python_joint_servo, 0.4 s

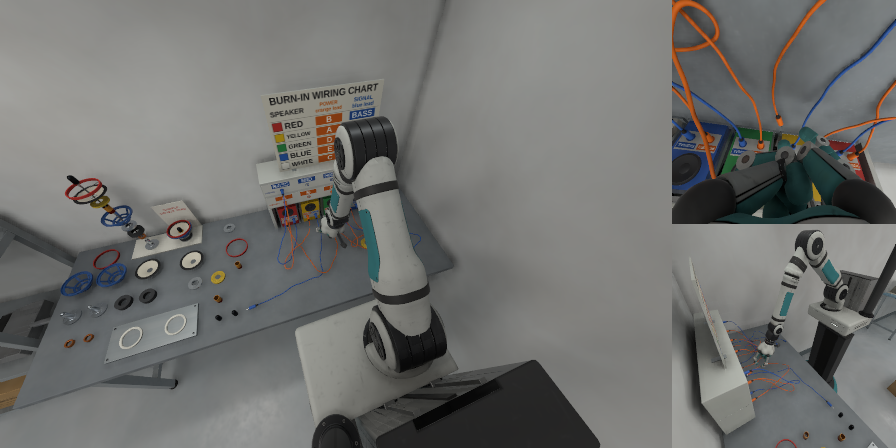R joints 2 44 119 -5 -7 -42, 596 -14 70, 41 0 -91, 64 71 29, 49, tips 0 40 58, -14 9 69, 17 23 147, -17 23 146, 11 0 74. Torso joints 780. Base. Camera 13 162 918, 57 -20 -80, -33 -94 0
arm.servo_j([0.032, 0.767, 2.069, -0.080, -0.117, -0.739])
arm.gripper.move(0.049)
arm.move_thumb(0.000, 0.040, 0.058)
arm.move_index(-0.014, 0.009, 0.069)
arm.move_middle(0.017, 0.023, 0.147)
arm.move_ring(-0.017, 0.023, 0.146)
arm.move_little(0.011, 0.000, 0.074)
torso.move(0.780)
base.move(0.000, 0.000, 0.000)

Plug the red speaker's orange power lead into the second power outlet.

arm.servo_j([0.031, 0.809, 2.049, -0.047, -0.222, -0.583])
arm.gripper.move(0.048)
arm.move_thumb(0.000, 0.038, 0.080)
arm.move_index(0.006, -0.002, 0.024)
arm.move_ring(-0.017, 0.024, 0.146)
arm.move_little(-0.005, 0.005, 0.020)
